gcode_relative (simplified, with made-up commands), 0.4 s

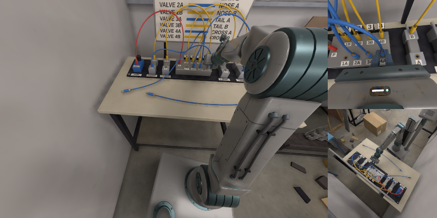R 681 47 84, 73 12 -67, 16 -99 0, 13. Base. Camera -4 168 453, 59 14 -79, 24 -97 0

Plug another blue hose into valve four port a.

G91 G1 X0.1 Y0.2 Z-4.4 A0.4 B0.1 C0.0 S0.1
